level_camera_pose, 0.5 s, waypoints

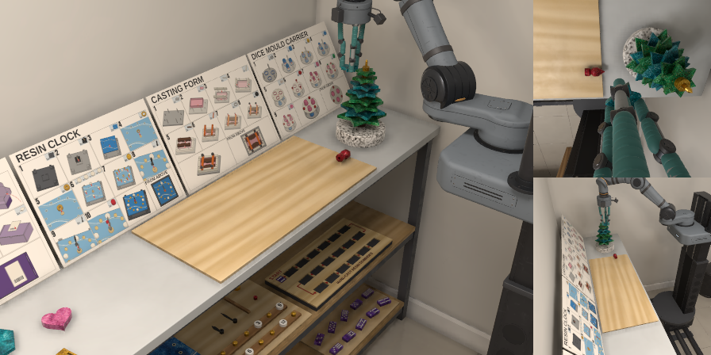R 256 787 1944, 0 100 0, -7 0 100, 32. Base. Camera 1075, 0 52 85, 100 -1 0
R564697736500600500493500600032 B500500500

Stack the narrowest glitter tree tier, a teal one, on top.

R572690747500600500491500600026
